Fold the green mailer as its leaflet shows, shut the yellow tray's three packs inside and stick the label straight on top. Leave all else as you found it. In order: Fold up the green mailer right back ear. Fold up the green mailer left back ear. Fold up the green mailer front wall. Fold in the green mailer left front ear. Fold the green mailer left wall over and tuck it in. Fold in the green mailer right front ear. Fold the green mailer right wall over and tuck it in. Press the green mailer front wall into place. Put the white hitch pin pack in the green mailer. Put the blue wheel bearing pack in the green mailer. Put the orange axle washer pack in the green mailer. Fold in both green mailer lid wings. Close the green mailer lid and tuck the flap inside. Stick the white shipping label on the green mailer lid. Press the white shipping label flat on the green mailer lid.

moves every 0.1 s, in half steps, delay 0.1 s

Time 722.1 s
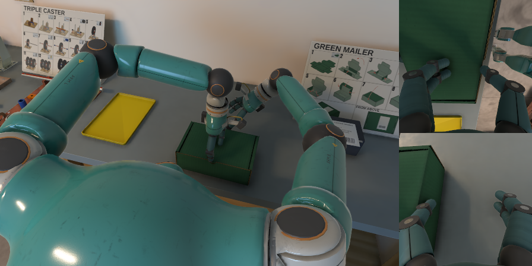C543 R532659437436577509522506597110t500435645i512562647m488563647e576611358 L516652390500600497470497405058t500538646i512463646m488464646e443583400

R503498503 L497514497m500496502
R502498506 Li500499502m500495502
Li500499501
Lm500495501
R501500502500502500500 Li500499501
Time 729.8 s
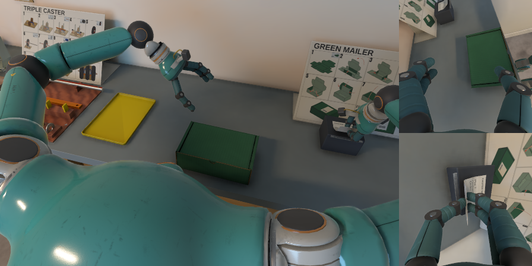C543 R628644408514587548523450584000t500494644i512507646m488507646e618590306 L505621421570570489460526412111t500565646i512436646m488437647e396592397

R507464523
R507462523
R507458523e492486525
R507454523
R504454523
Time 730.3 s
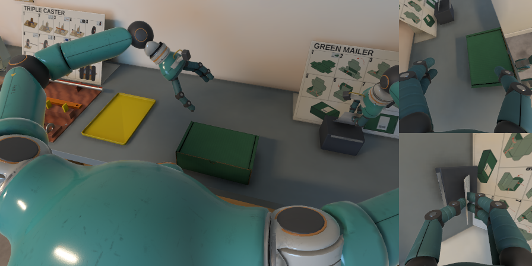C543 R630633414513587548523450584000t500494644i512507646m488507646e616587312 L505621422570570488460526412111t500565646i512436646m488437647e397593397

R504446517
R502444509
R500464503
R500488500
hold
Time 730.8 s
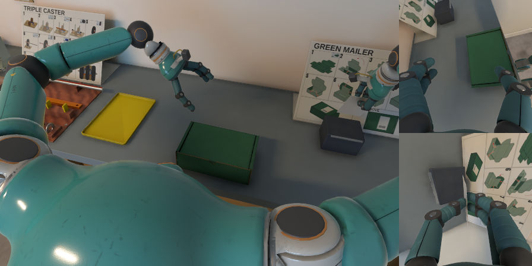C543 R631623417513587548523450584000t500494644i512507646m488507646e614585316 L505621422570570489460526412111t500565646i512436646m488437647e396592397

hold
hold
hold
hold
R501498502
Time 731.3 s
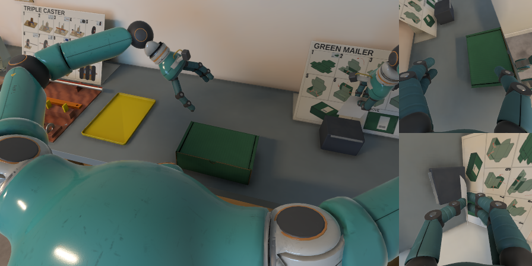C543 R631622417513587548523450584000t500494644i512507646m488507646e614584316 L505621422570570489460526412111t500565646i512436646m488437647e396593397

hold
hold
hold
R452502499504502499500 L505500509
R405502500507502499500 L509500519
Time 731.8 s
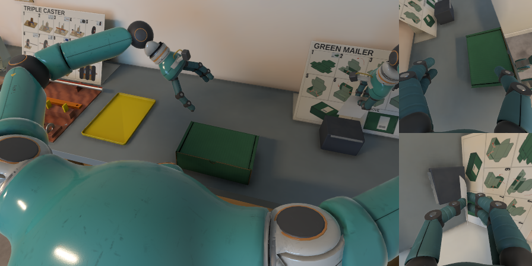C543 R627622417514586549523449583000t500494644i512507646m488507646e615584315 L505621422570570489460526412111t500565646i512436646m488437647e397593397

R389502500509500498500 L510500521
R389502500509500498500e498492501 L510500521
R389504500507502499500t500507497m500491496 L510500523
R389502500507502499500 L510500523
R389504500509500498500 L510502523
